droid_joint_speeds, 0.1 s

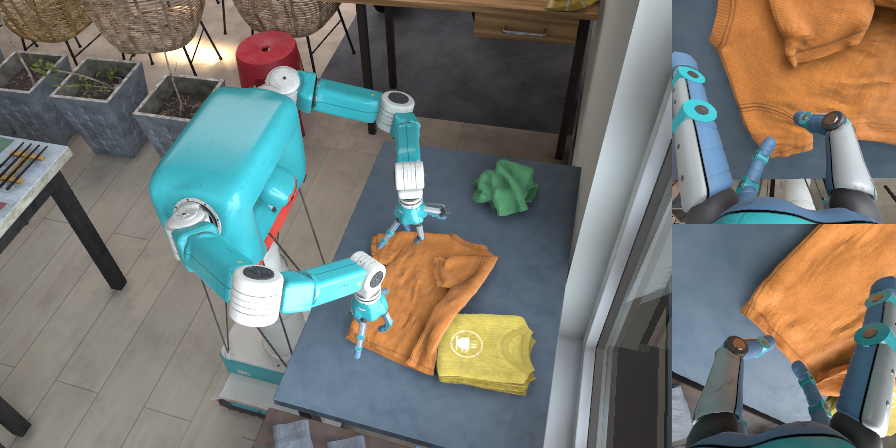R joints 102 59 -112 110 100 -58 69, 435 -233 72, 0 0 -100, 100 -9 0, 30, tips 0 -22 123, 97 0 108, 0 22 123, -93 0 111. L joints 73 27 -61 90 -105 97 28, 460 58 85, 1 -1 -100, 70 -71 1, 32, tips 0 23 123, 97 0 108, 0 -23 123, -96 0 108. Torso joints 412. Base. Camera 765 -1001 1369, -30 60 -74, 94 32 -12

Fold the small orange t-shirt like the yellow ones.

[0.02, 0.04, -0.04, 0.35, -0.22, 0.07, 0.43, 0.76, 0.000, 0.000, 0.000, 0.000, 0.000, 0.000, 0.000, 0.000, 0.000, 0.000, 0.000, 0.000, -0.11, 0.01, 0.03, 0.35, -0.03, 0.10, 0.94, 0.75, 0.000, 0.000, 0.000, 0.000, 0.000, 0.000, 0.000, 0.000, 0.000, 0.000, 0.000, 0.000, 0.000, 0.000, 0.000, 0.00]
